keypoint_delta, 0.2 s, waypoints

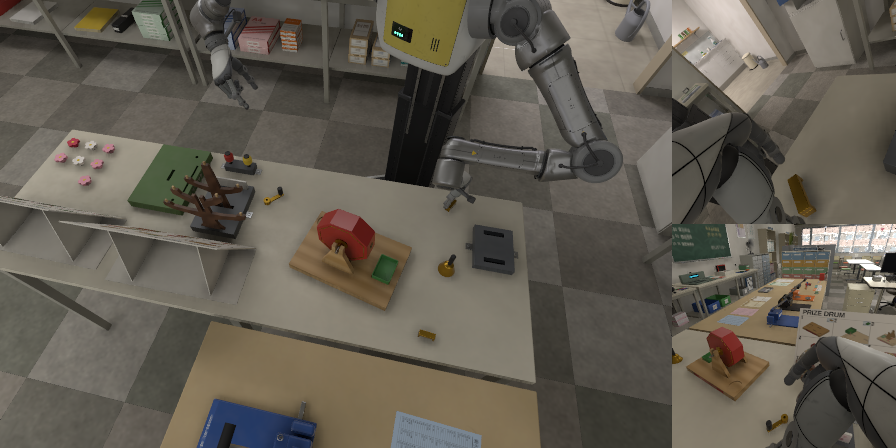R -255 711 916, 56 82 -11, -20 0 -98, 51, tips 11 5 134, 16 97 135, 7 47 80, -11 43 71. L 395 990 742, 1 100 1, -66 1 -76, 44, tips 12 -10 134, 16 -92 135, 7 -47 80, -11 -44 71. Camera 1039, 0 84 54, 100 0 0

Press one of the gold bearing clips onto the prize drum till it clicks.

R500500500499500496502499504t500500500i500500500m500500499r500500500 L500531502515500514484501480t501488499i501512499m500500499r500500499
